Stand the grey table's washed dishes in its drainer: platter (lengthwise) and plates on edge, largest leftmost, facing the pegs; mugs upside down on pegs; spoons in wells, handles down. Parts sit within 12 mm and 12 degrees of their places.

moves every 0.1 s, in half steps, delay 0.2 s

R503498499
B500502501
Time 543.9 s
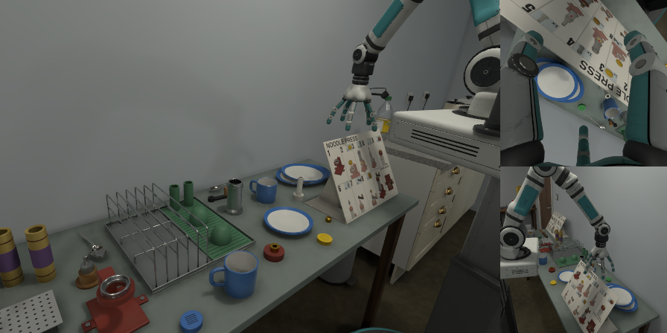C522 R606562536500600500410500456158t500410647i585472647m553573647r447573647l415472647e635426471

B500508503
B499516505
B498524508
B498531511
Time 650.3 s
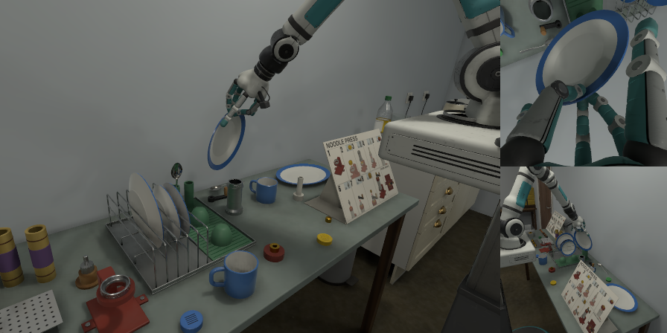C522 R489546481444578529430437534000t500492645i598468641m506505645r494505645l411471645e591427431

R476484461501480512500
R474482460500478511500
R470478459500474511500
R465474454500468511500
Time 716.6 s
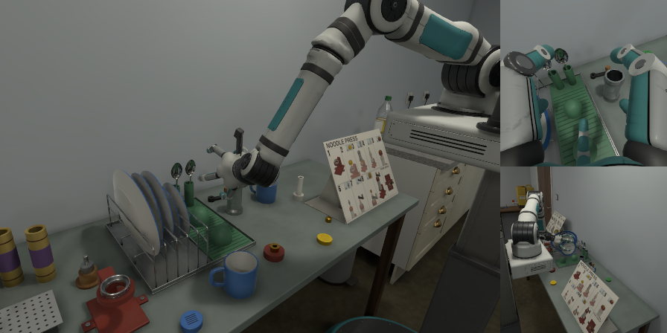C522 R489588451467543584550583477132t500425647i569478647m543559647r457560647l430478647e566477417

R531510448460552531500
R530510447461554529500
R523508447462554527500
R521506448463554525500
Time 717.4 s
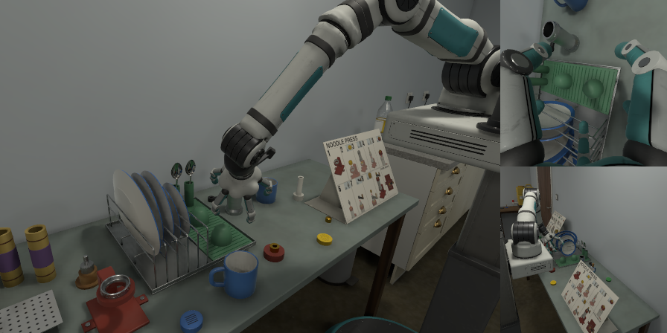C522 R500593426500580560471557423136t500424647i572476647m545561647r456561647l428477647e568471416

R511502446463558521500
R510504443463558519500
R508504442463558519500
R511506444464558517500
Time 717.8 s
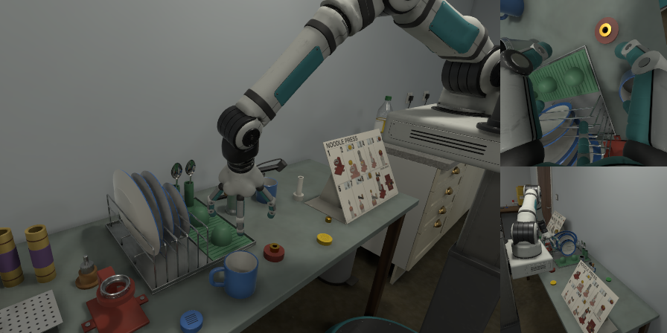C522 R502595413506594534432529433136t500424647i572476647m545561647r456561647l428477647e570467419

R511506450468552514500
R512506457473544512500
R509506469482532507500
R508502482489520504500
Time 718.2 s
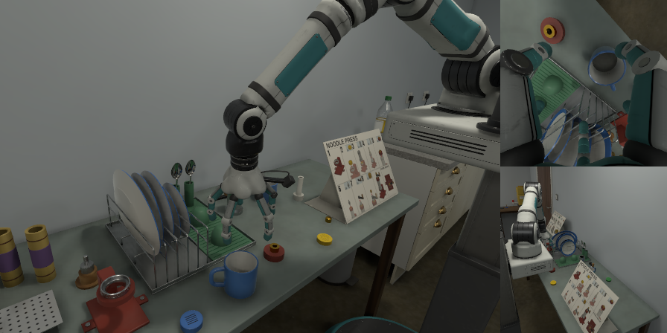C522 R503597400503600508408506462136t500424647i572476647m545561647r456561647l428477647e571462420

R506502492495510502500
hold
hold
hold
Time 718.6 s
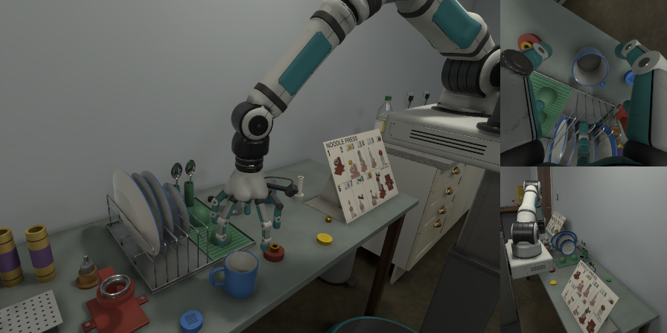C522 R504598396500600500403500475136t500424647i572476647m545561647r456561647l428477647e572462420

hold
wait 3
R492518492499498502500
R484542482
R481568479
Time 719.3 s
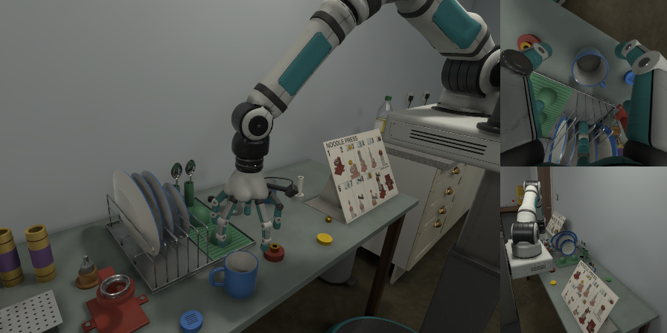C522 R504599396500600500403500474136t500424647i572476647m545561647r456561647l428477647e571463420

R484580482
R491582492
R498576499
R504570502
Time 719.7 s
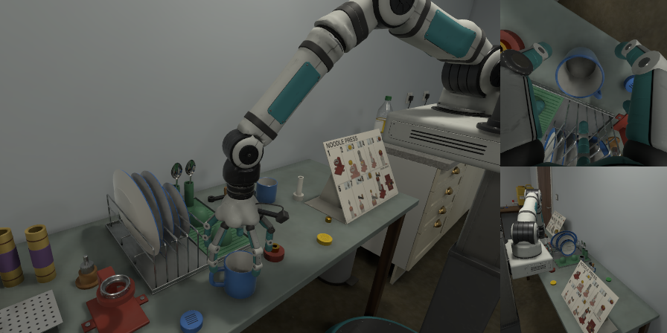C522 R500616392500600500404500474136t500424647i572476647m545561647r456561647l428477647e566478417

R502564501
R502554501
R502542501
R503526499
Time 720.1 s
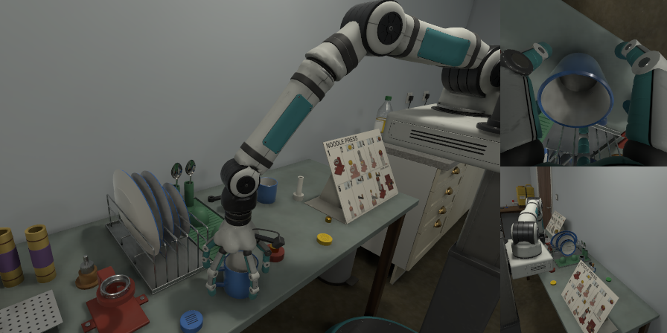C522 R500630392500600500404500474136t500424647i572476647m545561647r456561647l428477647e563490416

R503516499
hold
hold
R502496501
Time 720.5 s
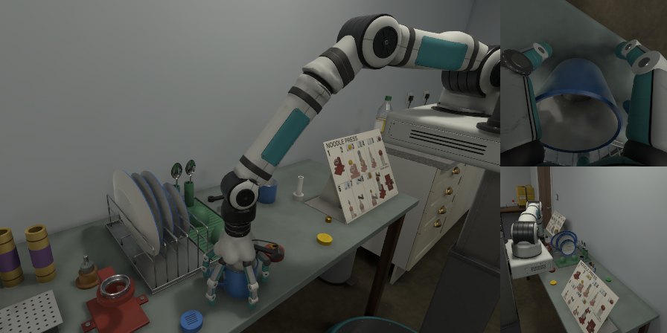C522 R500635392500600500404500474136t500424647i572476647m545561647r456561647l428477647e562494415

hold
Rt500502502i493502501l507502501
Rt500492499i489504502l511504502
Rt500491498i489504501l511504501
Rt500490497i489504501l511504501
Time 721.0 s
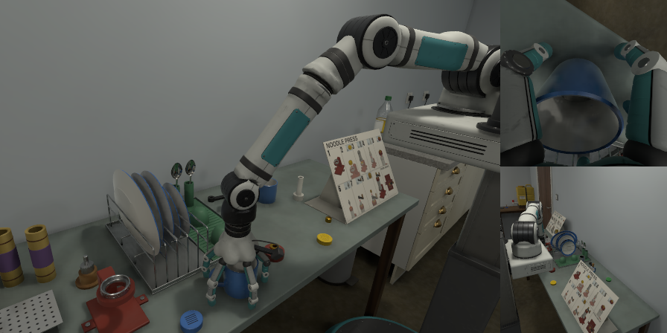C522 R500635392500600500404500474136t500423648i567478648m545561647r456561647l433478647e562494415

Rt500493498i489504500l511503500
Ri489503500l511503500
Rt500496500i489503500l511503500
Rt500497500i489503499l510503499
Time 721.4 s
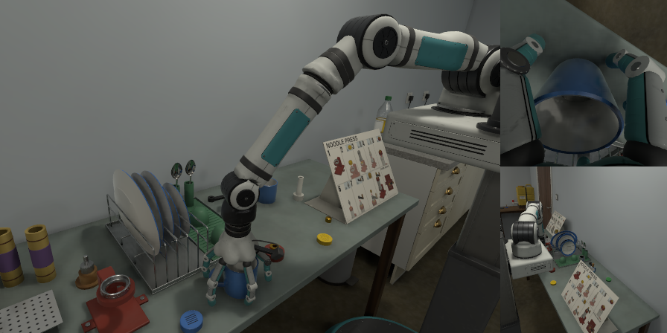C522 R500635392500600500404500474144t500412644i554483648m545561647r456561647l446482648e562494415

Rt500496499i490503499l510503499
Rt500495499i491503499l509503499
Rt500495499i491503499l509503499
Rt500496499i490503498l510503498
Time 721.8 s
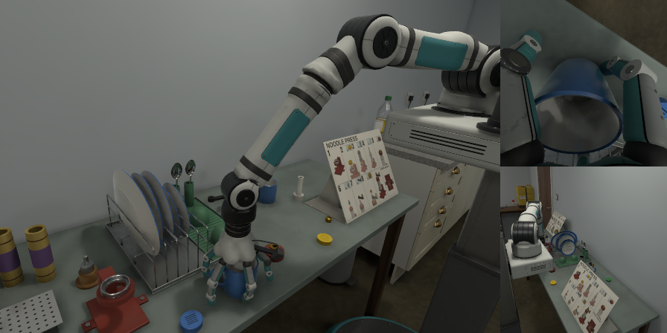C522 R500635392500600500404500474147t500407644i545485648m545561647r456561647l454485648e562494415

R502498501t500494498
Rt500494497
R500496500502500496500t500494498i491501499l509501499
R500492500502500490500t500495497
R498486499505500483500
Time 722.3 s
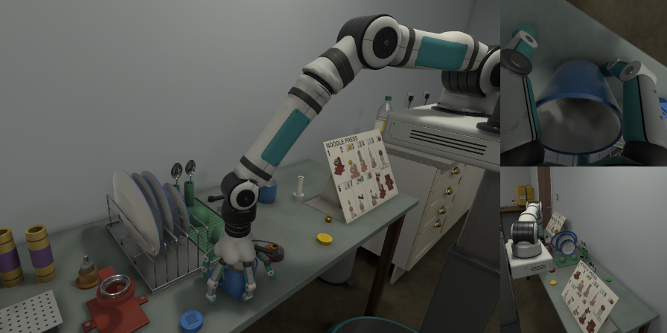C522 R500635392500600500404500474152t500399641i545487648m545561647r456561647l454487648e562495415

R498480499506500476500
R500474500507500475500
R499468502506500476500
R502466501504498486500
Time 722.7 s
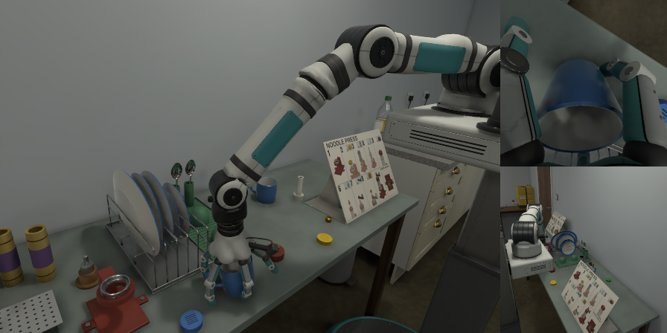C522 R499632392514599504405515474155t500395639i545487648m545561647r456561647l454487648e562502416

R504466502
R504464500498500504500
R504462500498502510500
R504462500497500512500
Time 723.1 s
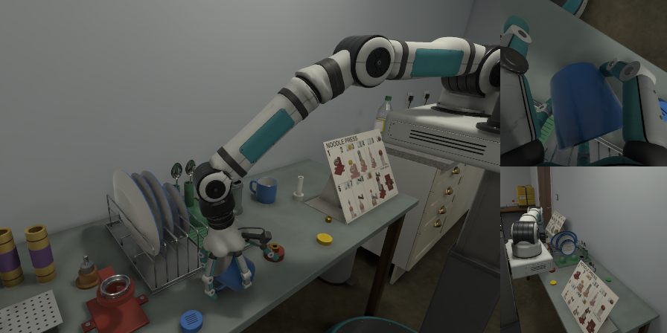C522 R500625392522597506406523474155t500395639i545487648m545561647r456561647l454487648e562499416

R504462502496500514500
R504460502496500514500
R504456502496500514500
R505452502496500514500
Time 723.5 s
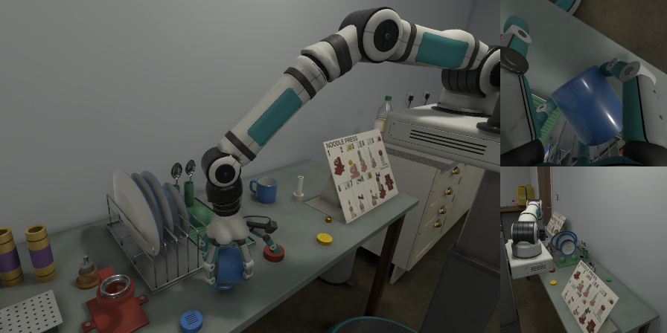C522 R500618392513599503404514474155t500395639i545487648m545561647r456561647l454487648e564486416

R503446508497498512500
R500436520498496510500
R493428536498494505500
R485422555499490502500
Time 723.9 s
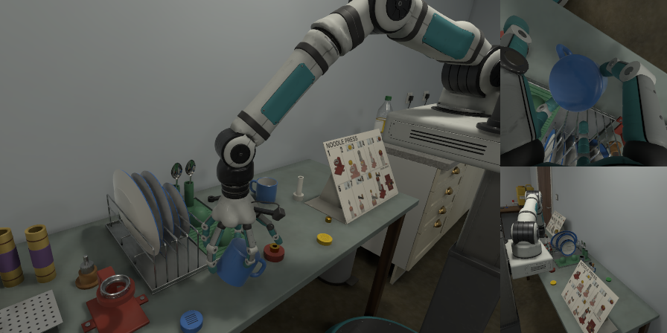C522 R500608393504600501404504472155t500395639i545487648m545561647r456561647l454487648e567472419

R475424572499488497500
R467432586499486497500
R458442595501482498500
R455458603500482500500
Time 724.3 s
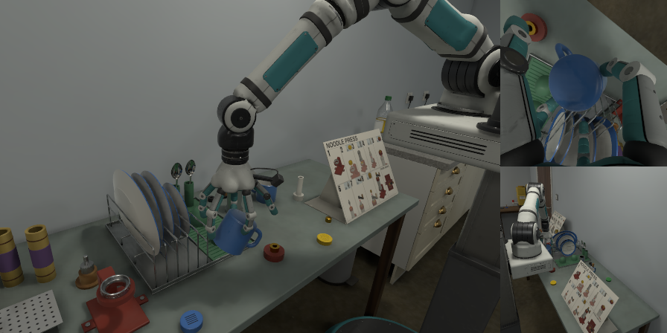C522 R495592406503600500406502465155t500395639i545487648m545561647r456561647l455487648e569462428

R455476609498482499500
R460496611498480499500
R466510614500480500500
R475522613501480503500
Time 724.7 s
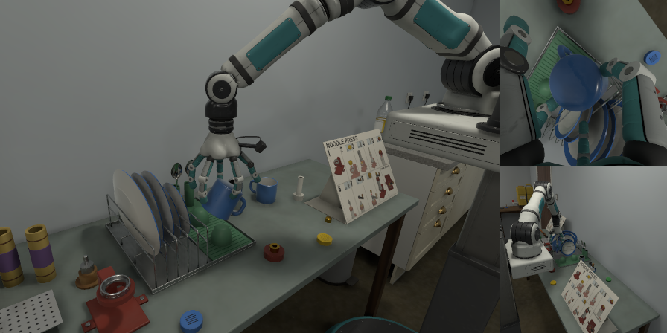C522 R485585429503600499412502452155t500395639i545487648m545561647r456561647l455487648e566464440

R482530612501480503500
R491532601500482504500
R495528585500486504500
R500518561503490503500
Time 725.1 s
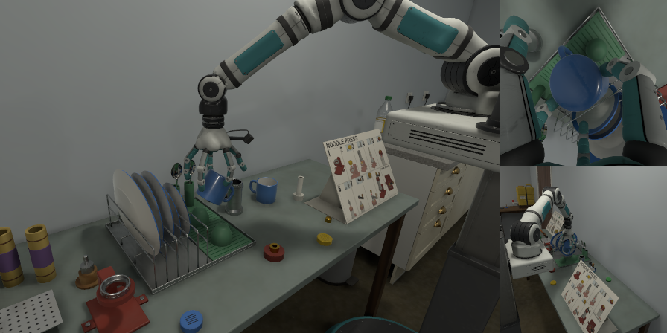C522 R479591453503600499420502439155t500395639i545487648m545561647r456561647l454487648e563472451

R500510539503494503500
R501502518501496503500
hold
R504496500
